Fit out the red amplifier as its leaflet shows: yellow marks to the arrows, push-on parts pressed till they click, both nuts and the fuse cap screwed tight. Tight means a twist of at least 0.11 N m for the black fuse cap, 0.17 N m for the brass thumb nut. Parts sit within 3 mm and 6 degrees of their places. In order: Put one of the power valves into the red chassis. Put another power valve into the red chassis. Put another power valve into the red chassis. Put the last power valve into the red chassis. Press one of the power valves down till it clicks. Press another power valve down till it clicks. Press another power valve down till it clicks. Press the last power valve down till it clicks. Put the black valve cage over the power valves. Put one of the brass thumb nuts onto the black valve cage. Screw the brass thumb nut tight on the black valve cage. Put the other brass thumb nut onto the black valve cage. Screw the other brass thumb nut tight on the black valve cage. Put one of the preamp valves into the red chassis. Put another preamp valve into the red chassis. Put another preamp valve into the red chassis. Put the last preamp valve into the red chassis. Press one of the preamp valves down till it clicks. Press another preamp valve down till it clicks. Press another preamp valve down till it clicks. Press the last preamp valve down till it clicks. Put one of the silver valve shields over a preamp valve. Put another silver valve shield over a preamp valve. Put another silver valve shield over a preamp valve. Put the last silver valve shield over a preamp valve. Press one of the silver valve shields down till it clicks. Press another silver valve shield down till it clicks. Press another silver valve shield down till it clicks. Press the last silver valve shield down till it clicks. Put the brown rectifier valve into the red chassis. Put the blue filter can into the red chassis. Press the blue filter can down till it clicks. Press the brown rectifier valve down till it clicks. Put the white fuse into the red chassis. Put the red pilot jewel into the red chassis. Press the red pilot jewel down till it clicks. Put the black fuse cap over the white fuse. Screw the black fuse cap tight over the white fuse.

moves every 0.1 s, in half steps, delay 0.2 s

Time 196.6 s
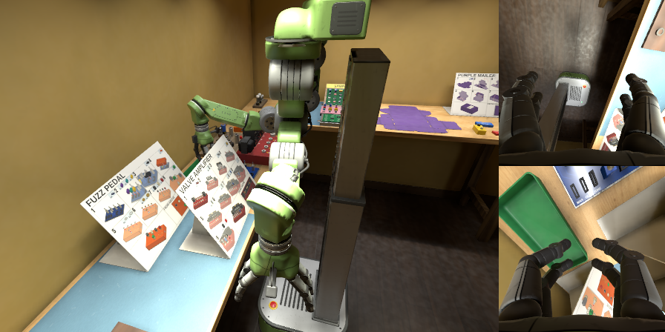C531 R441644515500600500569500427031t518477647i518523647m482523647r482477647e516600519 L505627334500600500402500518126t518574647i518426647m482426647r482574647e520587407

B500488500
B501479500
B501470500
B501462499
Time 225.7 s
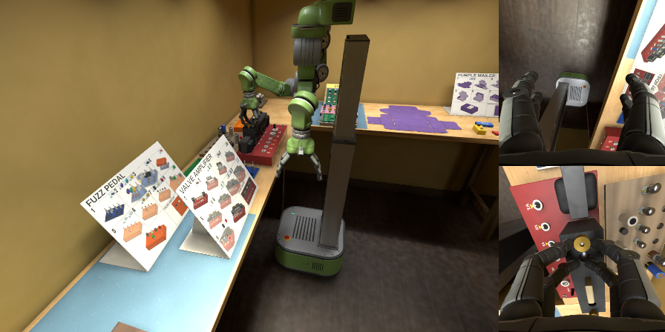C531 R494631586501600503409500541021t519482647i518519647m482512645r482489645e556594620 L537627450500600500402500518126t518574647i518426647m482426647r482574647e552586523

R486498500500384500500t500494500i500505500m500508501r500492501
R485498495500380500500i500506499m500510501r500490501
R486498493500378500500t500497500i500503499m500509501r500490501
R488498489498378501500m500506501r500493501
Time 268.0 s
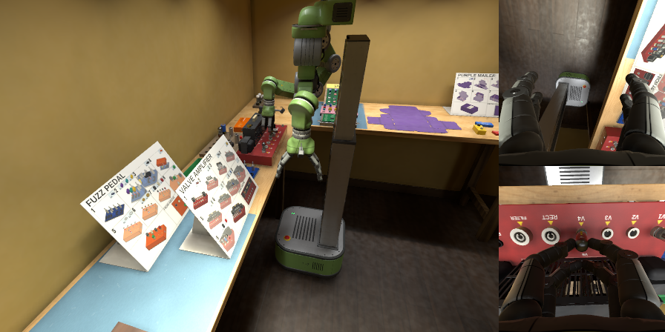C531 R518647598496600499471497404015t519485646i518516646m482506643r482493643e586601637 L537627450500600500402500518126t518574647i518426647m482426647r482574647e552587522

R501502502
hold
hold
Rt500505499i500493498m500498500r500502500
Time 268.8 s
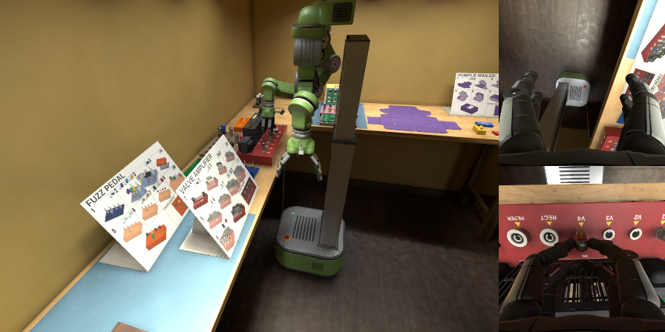C531 R518649599496600499471497404017t519484647i518517647m482506643r482492643e586602637 L537627450500600500402500518126t518574647i518426647m482426647r482574647e552587522

Rt500497500i500503500m500503500r500497500
Rr500497500
Rt500499500i500501500m500506501r500495501
Rt500499500m500508502r500493502
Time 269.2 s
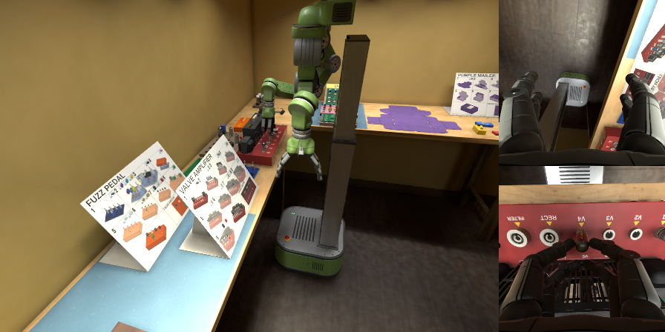C531 R518649599496600499471498404021t519482646i518519647m482509643r482490643e586602637 L537627450500600500402500518126t518574647i518426647m482426647r482574647e552587522

Rm500509503r500493503
Rr500494502
Rm500504501
hold
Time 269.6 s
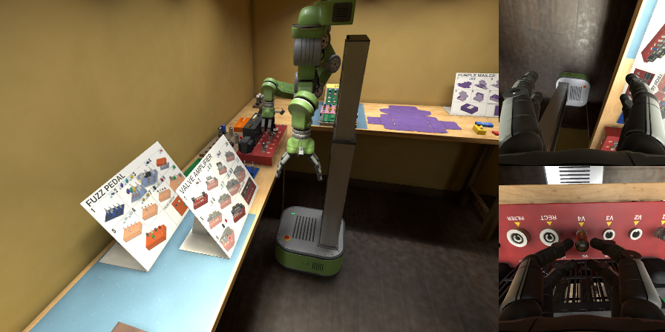C531 R518649599496600499471497404024t519480646i518520647m482516645r482484645e586602637 L537627450500600500402500518126t518574647i518426647m482426647r482574647e552587522

hold
R501484502m500501500
R501464502501500502500
R500442496502500503500
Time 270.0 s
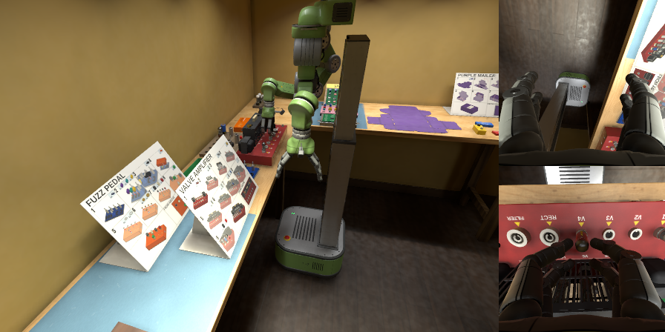C531 R518649599496600499471498404024t519480646i518520647m482520646r482480646e586602637 L537627450500600500402500518126t518574647i518426647m482426647r482574647e552587522

R492426488503500505500
R475418480507506507500
R456422476510514508500
R427434475508524509500
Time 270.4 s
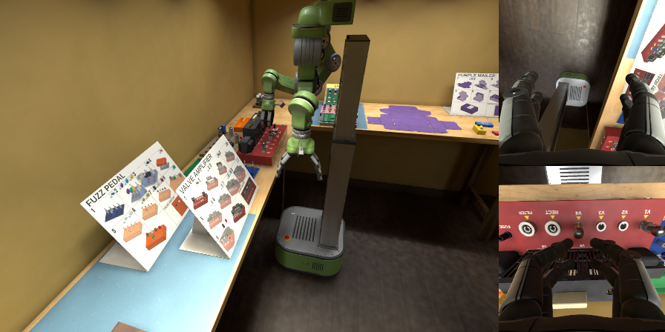C531 R516636597492600501470498405024t519480646i518520647m482520646r482480646e584597636 L537627450500600500402500518126t518574647i518426647m482426647r482574647e552587522

R402452480505528508500
R384476489502528506500
R374500493498524504500
R375522495498516504500e407498467
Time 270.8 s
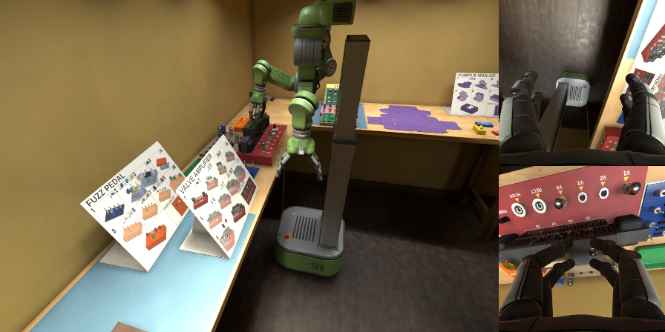C531 R499623592488599508455502411024t519480646i518520647m482520646r482480646e570590627 L537627450500600500402500518126t518574647i518426647m482426647r482574647e552587522

R379538492499508506500
R383552488503504508500
R386558485504504509500
R390564485504506509500
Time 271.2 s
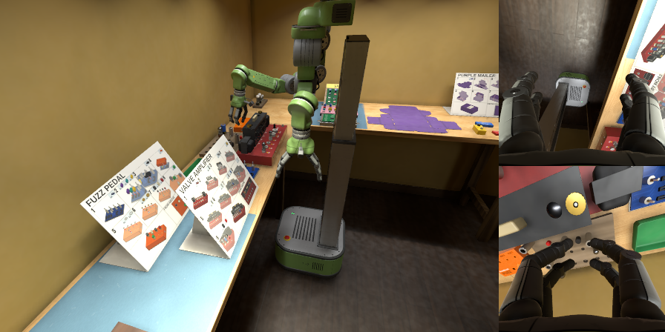C531 R473629590488599509445501416024t519480646i518520647m482520646r482480646e550588618 L537627450500600500402500518126t518574647i518426647m482426647r482574647e552587522

R395568484502508511500
R409570485501508509500
R426568488499508510500
R455554493498506508500
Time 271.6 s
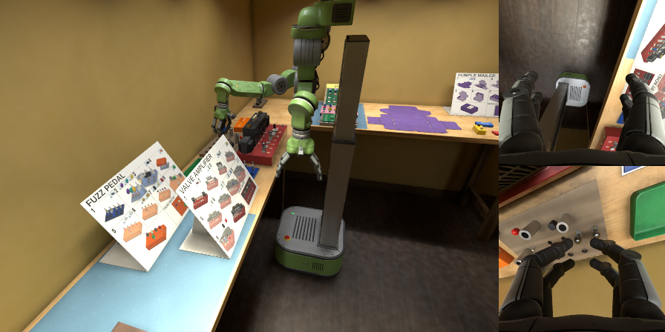C531 R450642586484598514441502419024t519480646i518520647m482520646r482480646e532586611 L537627450500600500402500518126t518574647i518426647m482426647r482574647e552587522

R479540497
R494524502498502504500
R501514502
hold
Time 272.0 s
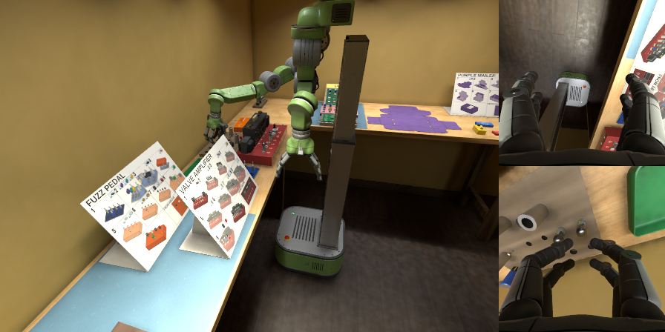C531 R441652585482597515438501422024t519480646i518520647m482520646r482480646e522581608 L537627450500600500402500518126t518574647i518426647m482426647r482574647e552587522

hold
hold
R503508501
R504518502500498500500
